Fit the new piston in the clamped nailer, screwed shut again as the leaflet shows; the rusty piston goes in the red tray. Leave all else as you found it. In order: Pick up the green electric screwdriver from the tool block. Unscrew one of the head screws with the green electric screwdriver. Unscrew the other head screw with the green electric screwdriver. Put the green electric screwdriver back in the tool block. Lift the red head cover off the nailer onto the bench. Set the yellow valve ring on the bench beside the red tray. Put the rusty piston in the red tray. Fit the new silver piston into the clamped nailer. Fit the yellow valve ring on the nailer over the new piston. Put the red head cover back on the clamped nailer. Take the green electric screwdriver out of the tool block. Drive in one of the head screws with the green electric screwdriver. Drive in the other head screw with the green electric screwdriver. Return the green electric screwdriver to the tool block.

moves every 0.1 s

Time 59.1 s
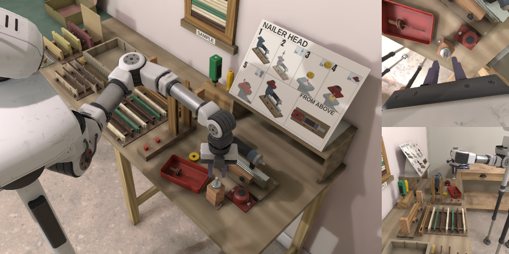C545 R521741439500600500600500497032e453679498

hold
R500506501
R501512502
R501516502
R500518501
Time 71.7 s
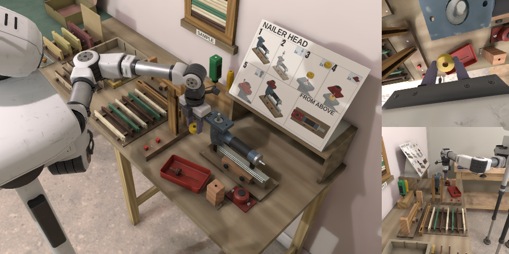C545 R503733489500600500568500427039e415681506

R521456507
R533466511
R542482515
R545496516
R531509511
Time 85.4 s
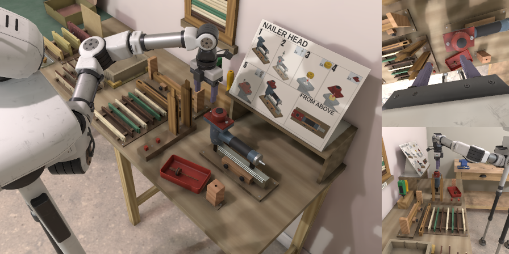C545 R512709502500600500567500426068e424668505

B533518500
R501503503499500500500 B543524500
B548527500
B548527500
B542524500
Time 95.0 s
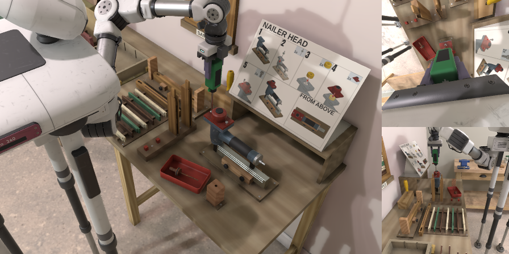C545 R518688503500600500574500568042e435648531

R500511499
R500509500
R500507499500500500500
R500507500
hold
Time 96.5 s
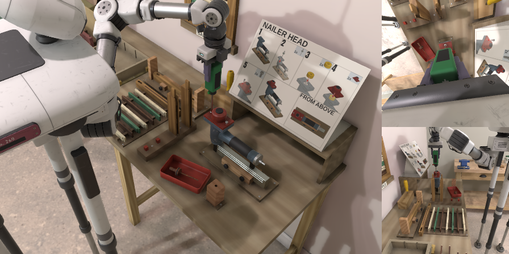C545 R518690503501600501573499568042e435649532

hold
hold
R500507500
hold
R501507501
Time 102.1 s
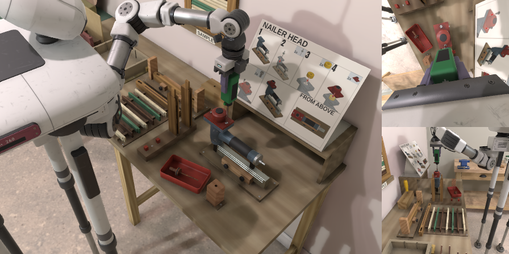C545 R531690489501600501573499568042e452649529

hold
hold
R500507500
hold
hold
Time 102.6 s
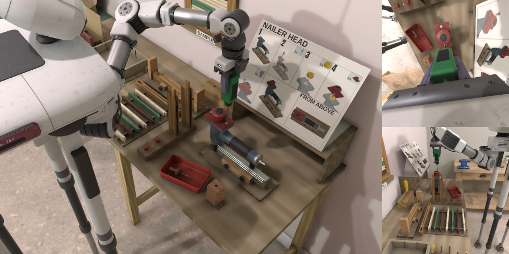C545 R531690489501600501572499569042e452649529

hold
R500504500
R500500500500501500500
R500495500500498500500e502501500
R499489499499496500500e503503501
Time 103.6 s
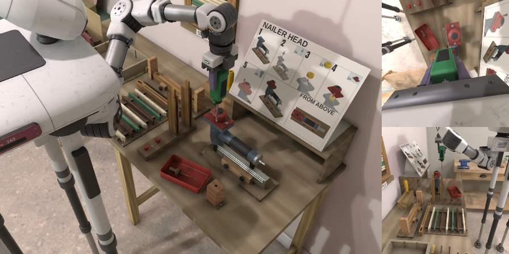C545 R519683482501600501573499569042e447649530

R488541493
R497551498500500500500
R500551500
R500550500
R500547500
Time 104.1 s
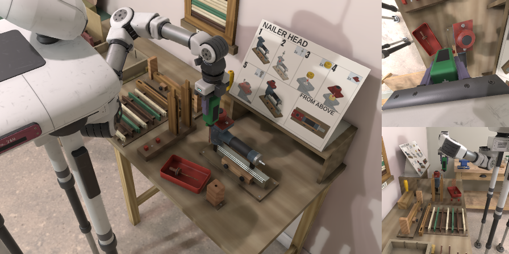C545 R516709480500600501573499568042e446660535

R502536501
R504523503
R506510506
R507502507
R505499505
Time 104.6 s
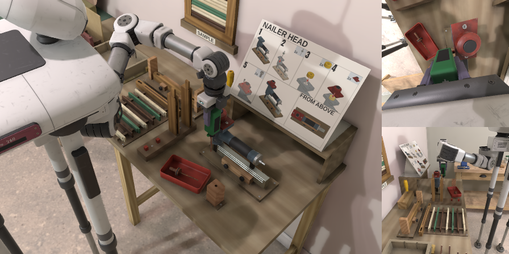C545 R519720482500600500573500568042e447665537

hold
hold
hold
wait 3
R499498499
hold
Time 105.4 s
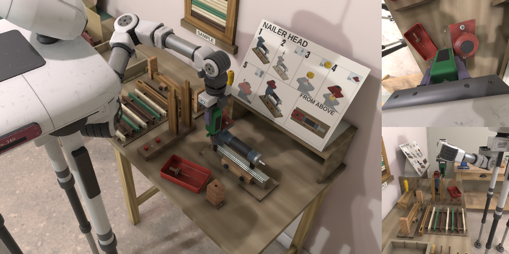C545 R519720483500600501573499568042e447665537

R500499500
hold
R499499499
R494498495
R489495493
R485483502
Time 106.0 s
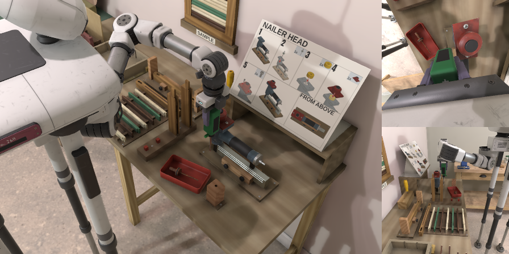C545 R517720481500600501573499568042e446664537

R483469514
R481460522
R480457525
R481456525
R483456526
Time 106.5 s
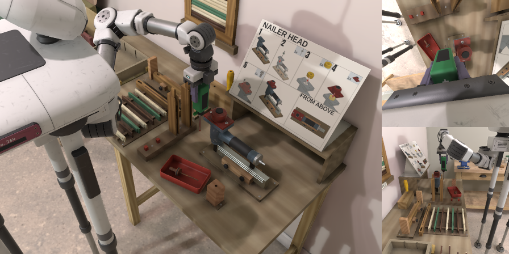C545 R507699492500600501573499568042e430659536

R491461533
R502469540500501500500
R516481544
R525491546
R529496546e514491497
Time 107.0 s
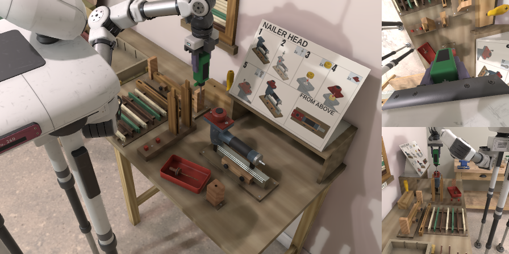C545 R510685513500600500574500568042e428658536

R530496546e516487495
R529496547e521494497
R527499548
R521504550
R515509551
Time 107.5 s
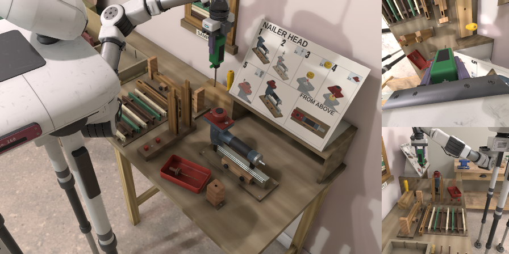C545 R524685538500600500574500567042e439656535

R509513552
R504515553
R503517553
R502517552
R503522549
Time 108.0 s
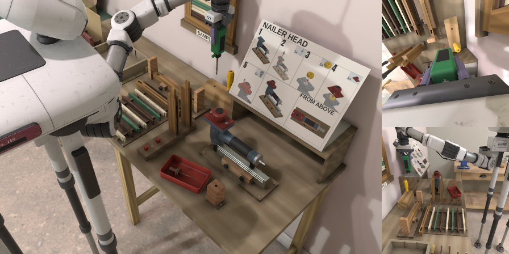C545 R526693567500600499574501568042e446662536

R502528544502501500500
R502538530
R501544517
R501537507
R500524502
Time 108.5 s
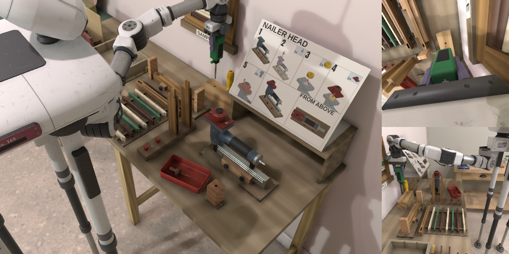C545 R526711581500600500574500567042e449672538

R500510499
R500503499
hold
R500499500
R500499500
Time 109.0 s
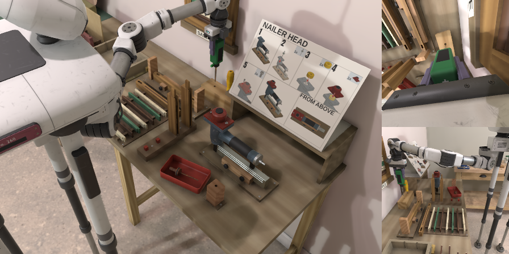C545 R526715581500600501574499567042e448673538

R500504500
R500511501
R499515501
R499517500
R499520500
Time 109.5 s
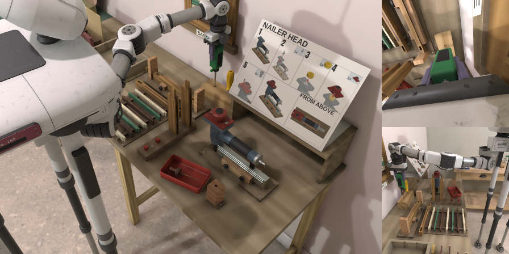C545 R526723581500600501574499567042e447676539

R500522500
R500524500
R500525500
R500521500
R500515500
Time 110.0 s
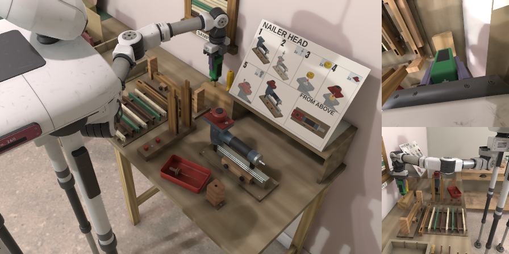C545 R527736581500600501574499567042e446683540

R499506500
R499501500
hold
hold
R500500500500500501516
hold
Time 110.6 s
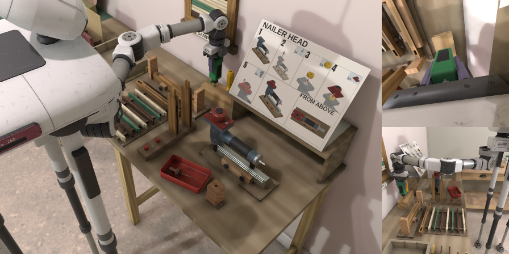C545 R526737581500600500574499567042e446684540

hold
hold
hold
hold
R500496500
R500489500
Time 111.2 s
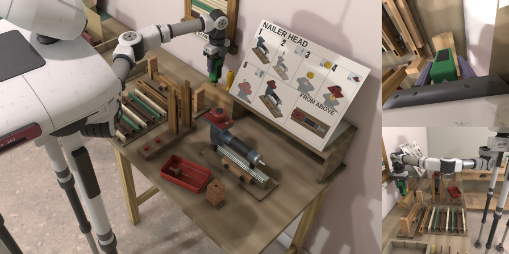C545 R526736581500600501574500567058e447683540

R500478500
R500466500
R499457499
R496453496
R490457491500500500517
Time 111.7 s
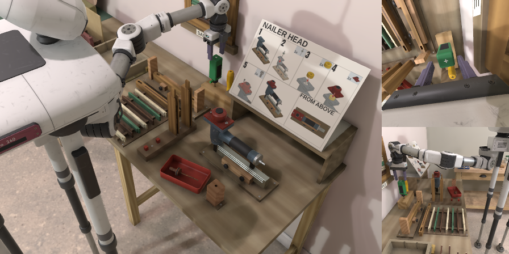C545 R526717580500600501574500567058e447674539

R481466483
R479477481500500500522
R483486485
R491493492
R497497497
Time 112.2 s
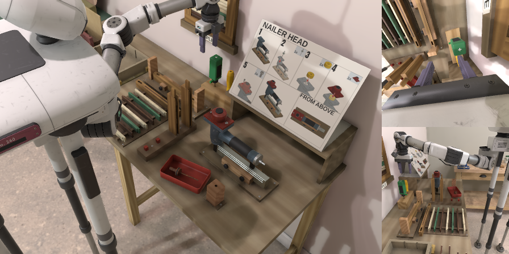C545 R517706573500600501574499567058e436668539

hold
hold
hold
hold
hold
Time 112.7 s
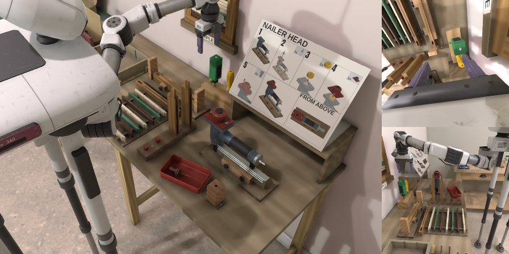C545 R517705573500600501574500567080e436668539

hold
hold
hold
hold
hold
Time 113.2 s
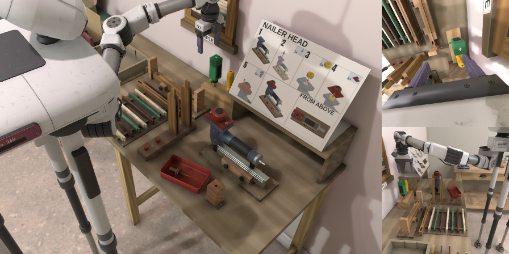C545 R517706573500600501574500567080e436668539

hold
hold
hold
hold
hold
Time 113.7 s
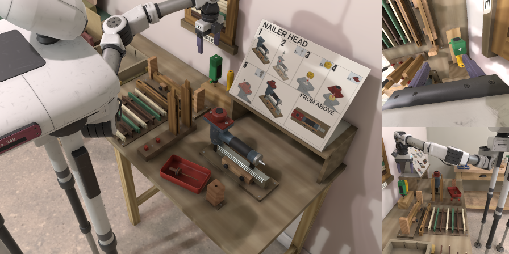C545 R517706573500600501574500567080e436668539

done
